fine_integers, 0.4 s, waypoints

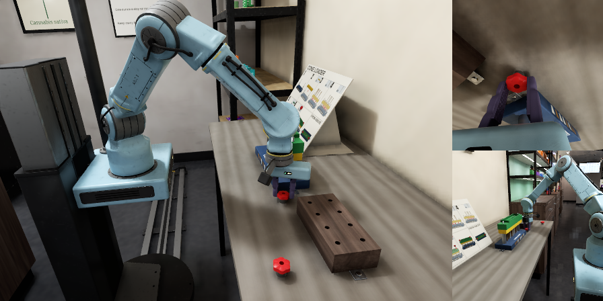R 491 -294 28, 0 -1 -100, -91 41 0, 30. Base. Camera 295 -897 428, 10 91 -40, 99 -12 -4
49132,-29409,2794,17001,-26339,45,3034,0,0,0

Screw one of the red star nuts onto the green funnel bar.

49146,-29404,3989,17002,-26335,49,43,-2,17,0
